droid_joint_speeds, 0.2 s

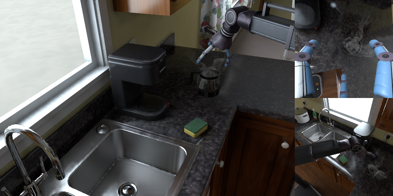R joints -54 138 138 1 -60 85, 540 680 1184, 28 41 -87, 85 -53 2, 140, tips 0 -78 147, 68 39 147, -68 39 147. Torso joints 918. Camera -589 401 1705, 73 41 -55, 46 -89 -6

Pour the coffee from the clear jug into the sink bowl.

[0.07, 0.034, 0.034, -0.05, 0.09, 0.66, 0.01, 0.000, 0.000, 0.000, 0.000, 0.000, 0.000, 0.000, 0.000, 0.000, 0.000]
